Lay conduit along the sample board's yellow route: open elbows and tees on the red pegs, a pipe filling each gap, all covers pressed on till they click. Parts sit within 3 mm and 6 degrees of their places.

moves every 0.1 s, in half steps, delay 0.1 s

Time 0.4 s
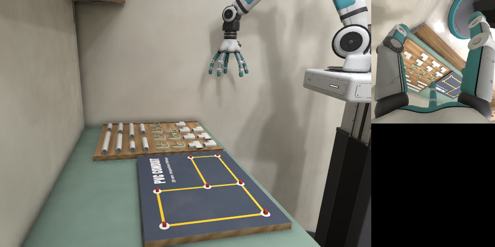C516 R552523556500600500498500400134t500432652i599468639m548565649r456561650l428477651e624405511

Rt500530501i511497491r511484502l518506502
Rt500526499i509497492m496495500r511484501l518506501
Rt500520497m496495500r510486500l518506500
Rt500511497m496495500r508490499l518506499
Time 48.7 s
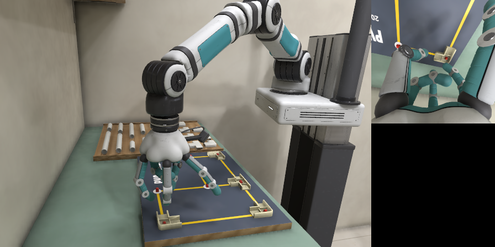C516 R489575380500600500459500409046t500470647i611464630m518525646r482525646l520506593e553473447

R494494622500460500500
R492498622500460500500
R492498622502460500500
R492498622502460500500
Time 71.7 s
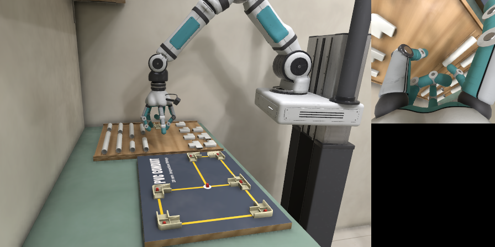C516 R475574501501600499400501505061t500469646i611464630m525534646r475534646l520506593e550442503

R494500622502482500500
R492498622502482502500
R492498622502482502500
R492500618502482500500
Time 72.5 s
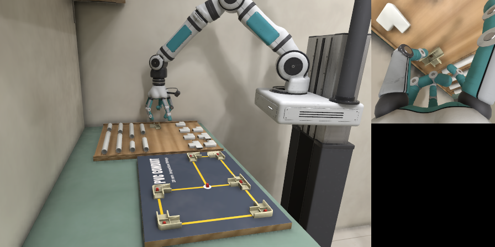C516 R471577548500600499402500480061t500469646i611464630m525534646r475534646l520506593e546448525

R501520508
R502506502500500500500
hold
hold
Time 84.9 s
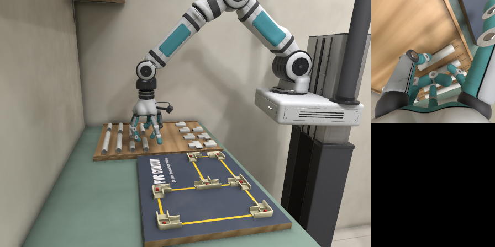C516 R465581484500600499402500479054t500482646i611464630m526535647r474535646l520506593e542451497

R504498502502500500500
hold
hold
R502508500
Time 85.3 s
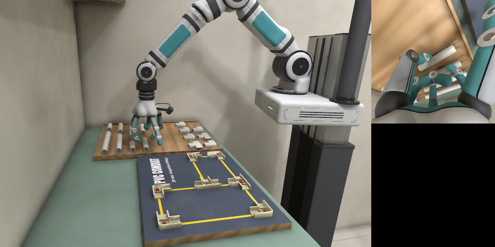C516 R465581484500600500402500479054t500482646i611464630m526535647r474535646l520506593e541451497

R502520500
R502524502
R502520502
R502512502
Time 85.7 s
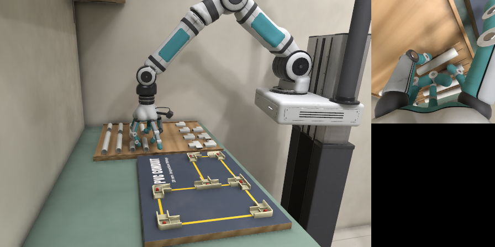C516 R465585484500600500402500479054t500482646i611464630m526535647r474535646l520506593e540453496

R502506502
R502502502
hold
hold
Rt500509500m494492500r506492500
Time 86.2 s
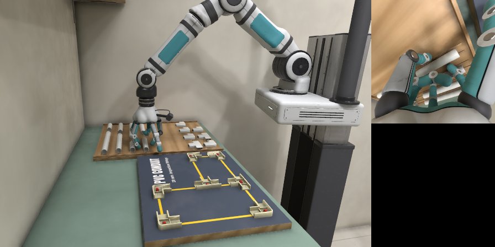C516 R465587484500600500402500479054t500482646i611464630m526535647r474535646l520506593e539454496

Rt500510500m494492501r505493501
Rm494492500r506492501
Rm495493499r505493500
hold
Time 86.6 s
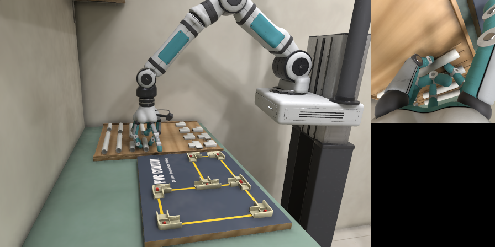C516 R465587484500600500402500479037t500491647i611464630m520528647r479528647l520506593e539454496

Rt500501500
Rt500502500m496496499r503496499
Rt500503499m495495499r504495498
Rt500505498m495494499r505494498
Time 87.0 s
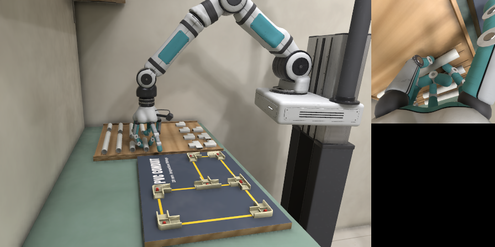C516 R465587484500600500402500479030t500491647i611464630m518524647r482524647l520506593e539454496

Rm495494499
Rt500507496m497494498r504494497
Rt500508495m498494497
R504496500
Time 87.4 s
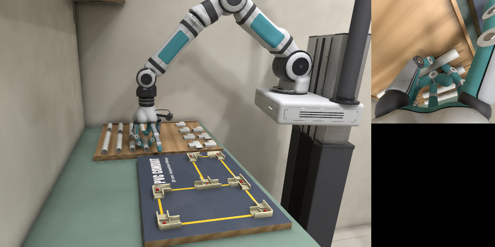C516 R465587484500600500402500479027t500491647i611464630m515523648r484523647l520506593e539454496

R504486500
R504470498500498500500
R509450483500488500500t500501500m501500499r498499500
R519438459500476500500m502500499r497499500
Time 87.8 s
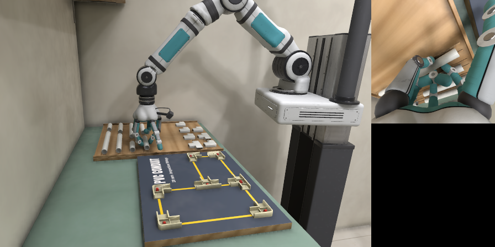C516 R465584484500600500402500479027t500492647i611464630m516523647r485523646l520506593e540453496

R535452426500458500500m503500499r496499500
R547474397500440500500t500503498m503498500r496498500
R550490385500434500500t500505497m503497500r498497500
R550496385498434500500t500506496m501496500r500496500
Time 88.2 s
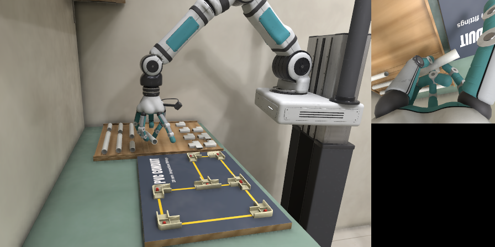C516 R472574468500600501414500450031t500491647i611464630m518524646r481524647l520506593e548446490

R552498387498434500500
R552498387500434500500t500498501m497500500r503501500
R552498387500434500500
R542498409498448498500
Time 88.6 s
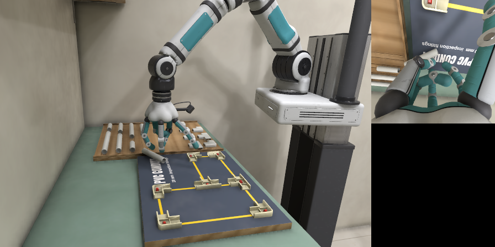C516 R484574442499600501450500414024t500496644i611464630m519521646r481521647l520506593e553445479

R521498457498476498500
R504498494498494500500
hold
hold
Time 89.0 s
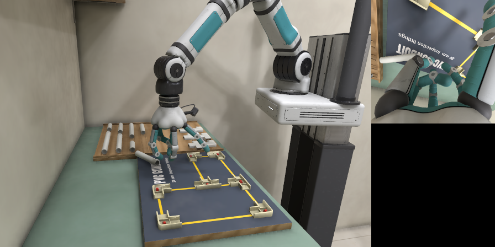C516 R489574430500600500472500404027t500492646i611464630m517523646r483523647l520506593e555446473

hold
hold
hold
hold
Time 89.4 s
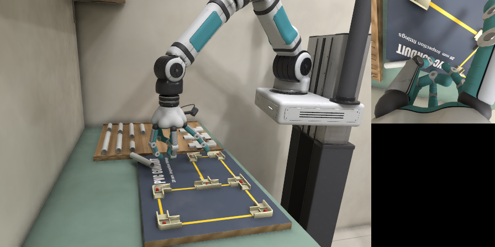C516 R489574430500600500472500404027t500492646i611464630m517523646r483523647l520506593e555446473

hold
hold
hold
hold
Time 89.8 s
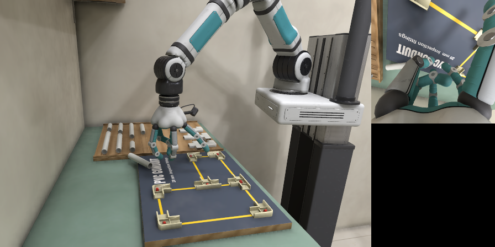C516 R489574430500600500472500404027t500492646i611464630m517523646r483523647l520506593e555446473

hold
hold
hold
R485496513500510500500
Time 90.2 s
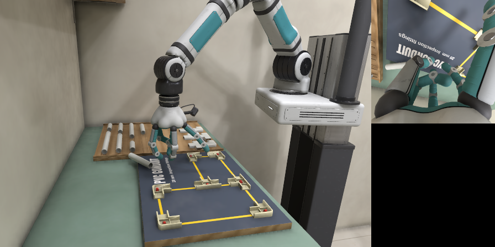C516 R489574430500600500472500404027t500492646i611464630m517523646r483523647l520506593e555446473

R466496526500524500500
R439498542500540500500
R420498555500552500500
R424504553500550500500
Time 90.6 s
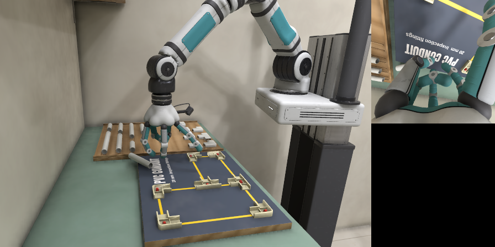C516 R481574435500600500455500411027t500492646i611464630m517523646r483523647l520506593e551449475

R441512540500540502500
R466520526500526502500
R485522513500512502500
R496514506500504500500
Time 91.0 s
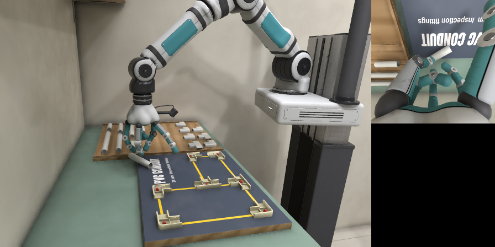C516 R467577444500600500430500428027t500492646i611464630m517523646r483523647l520506593e543455478

hold
hold
hold
Rt500492500m505507500r495507500
hold
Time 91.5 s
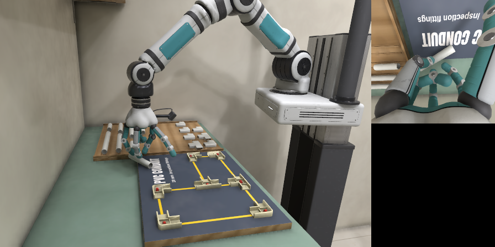C516 R467579444500600500429500430027t500492646i611464630m517523646r483523647l520506593e542456478

hold
hold
hold
hold
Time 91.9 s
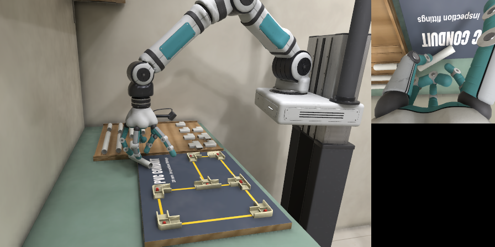C516 R467579444500600500429500430044t500484646i611464630m522530647r478530647l520506593e542456478

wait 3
R502510502
R502520502500498502500
R502522502
R502518502
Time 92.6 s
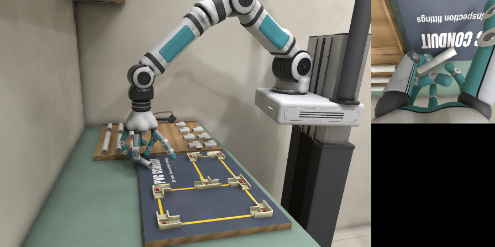C516 R467582444500600500430500429044t500484646i611464630m522530647r478530647l520506593e541458478

R502514502
R502508502
hold
hold
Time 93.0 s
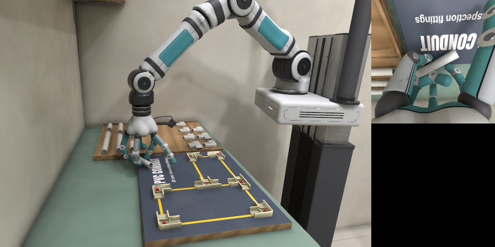C516 R467585444500600500430500429044t500484646i611464630m522530647r478530647l520506593e540459477

hold
Rt500508500m495494500r505493499
hold
Rr504494500
Rm498497500
Rt500503500m498497500r502497500
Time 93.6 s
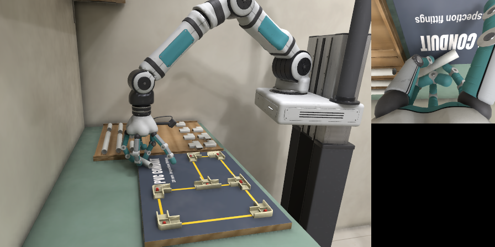C516 R467585444499600500430500429031t500491647i611464630m518525647r482525647l520506593e540459477

Rt500504499m498496499r503496499
Rm497495499r503495499
Rt500505497m497494498r504494498
Rt500506496m496493497r504494497
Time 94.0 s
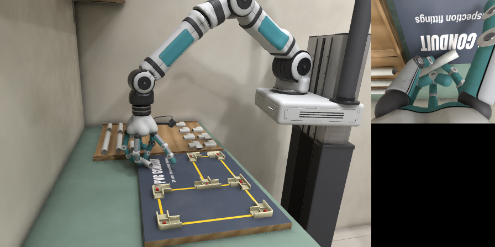C516 R467585444499600500430500429029t500491648i611464630m517524647r483524647l520506593e540459477

Rt500507495
hold
R502498502
R502496502
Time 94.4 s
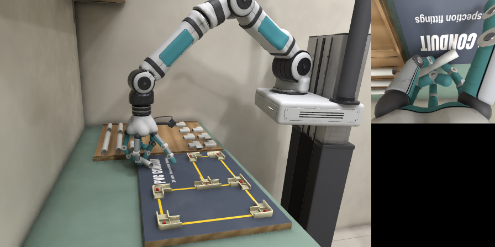C516 R467585444499600500430500429028t500491647i611464630m517523647r484523647l520506593e540459477

R502484502
R502470498
R509454483500506500500
R517448463500512500500
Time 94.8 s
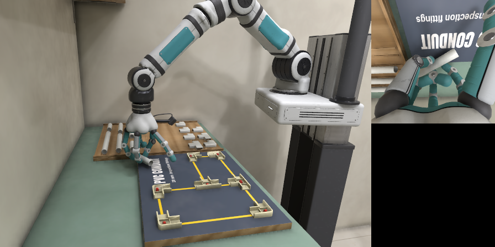C516 R466582444499600500430500429028t500491647i611464630m517523647r484523647l520506593e541458478

R527460432500518500500
R535480406500526500500
R539492394500530500500
R539496394500530500500
